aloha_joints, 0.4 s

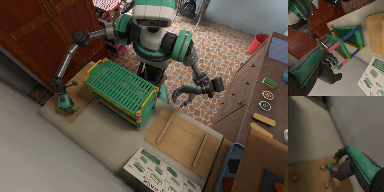R joints 96 56 -104 62 122 -45 -43, 631 -376 874, 1 1 -100, 82 57 1, 38, tips 15 20 124, 23 73 126, 7 73 126, -10 40 66, -22 39 60. L joints 11 38 40 126 106 -92 -126, 418 299 1115, 91 -35 -22, 40 88 27, 34, tips 15 -22 124, 21 -71 125, 4 -71 125, -13 -72 121, -27 -74 109. Torso joints 242. Base. Camera 793 245 1820, -43 -17 -89, -39 92 1
[0.191, 0.661, 0.694, 2.204, 1.851, -1.610, -2.194, 0.35, 0.015, -0.022, 0.124, 0.021, -0.071, 0.125, 0.004, -0.071, 0.125, -0.013, -0.072, 0.121, -0.027, -0.074, 0.109, 1.668, 0.981, -1.822, 1.082, 2.134, -0.781, -0.754, 0.39, 0.015, 0.020, 0.124, 0.023, 0.073, 0.126, 0.007, 0.073, 0.126, -0.010, 0.040, 0.066, -0.022, 0.039, 0.060, 0.242, 0.000, 0.000, 0.000]

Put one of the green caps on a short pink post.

[0.191, 0.661, 0.695, 2.204, 1.851, -1.611, -2.194, 0.35, 0.016, -0.022, 0.124, 0.021, -0.072, 0.125, 0.004, -0.071, 0.125, -0.013, -0.072, 0.121, -0.027, -0.073, 0.109, 1.599, 0.963, -1.802, 1.057, 2.148, -0.740, -0.789, 0.36, 0.015, 0.022, 0.124, 0.023, 0.072, 0.126, 0.007, 0.072, 0.126, -0.010, 0.041, 0.065, -0.021, 0.039, 0.060, 0.242, 0.000, 0.000, 0.000]
